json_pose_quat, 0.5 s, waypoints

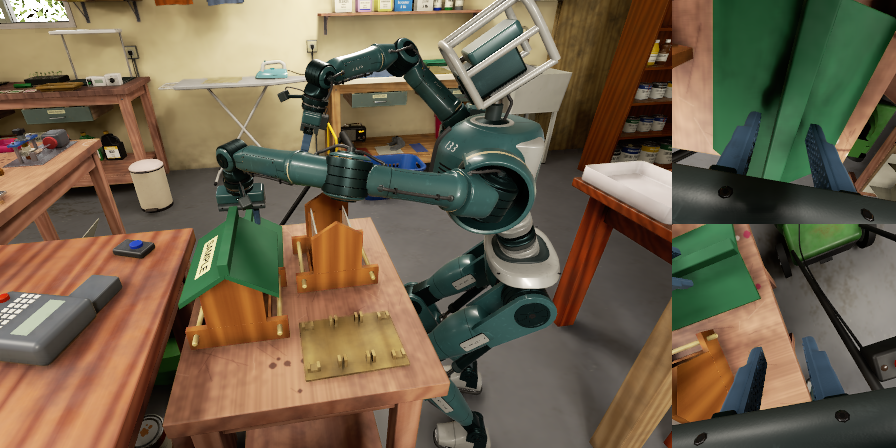R 509 27 220, 25 6 -97, 24 -97 0, 36. L 615 219 76, 5 -13 -99, 94 35 0, 44. Base. Camera 204 971 560, 20 -84 -50, -98 -21 -2
{"right": {"position": [0.509, 0.027, 0.220], "rotation": [0.015, -0.984, -0.120, -0.130], "gripper": 0.036}, "left": {"position": [0.615, 0.219, 0.076], "rotation": [0.057, 0.571, 0.818, -0.038], "gripper": 0.044}, "base": [0.000, 0.000, 0.000]}

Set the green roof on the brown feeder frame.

{"left": {"gripper": 0.000}}
